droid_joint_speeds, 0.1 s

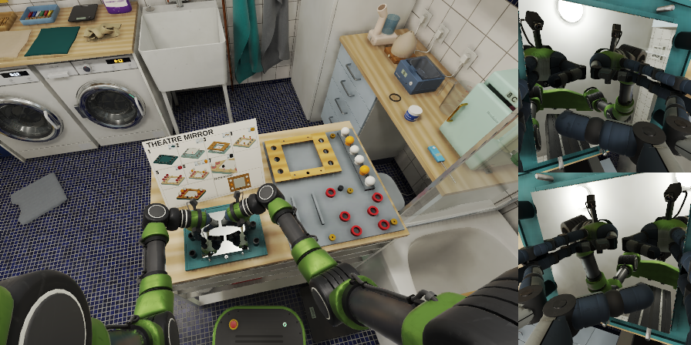R joints -25 11 65 67 -72 83, 442 116 64, -9 40 -91, 18 -89 -41, 34, tips 0 26 116, 12 78 145, -12 78 145. L joints 17 -5 84 64 -90 78, 434 162 63, 9 -41 -91, 18 -89 42, 34, tips 0 -27 116, 12 -78 145, -12 -78 145. Torso joints 816. Base. Head 0 57. Camera 103 1 968, 54 0 -84, 0 -100 0

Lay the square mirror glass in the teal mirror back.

[0.03, 0.02, -0.03, 0.00, -0.02, -0.02, 0.76, 0.000, 0.000, 0.000, 0.000, 0.000, 0.000, 0.000, 0.000, 0.000, 0.03, 0.01, -0.02, -0.01, -0.03, -0.02, 0.76, 0.000, 0.000, 0.000, 0.000, 0.000, 0.000, 0.000, 0.000, 0.000, 0.000, 0.000, 0.000, 0.00, 0.00, 0.00]
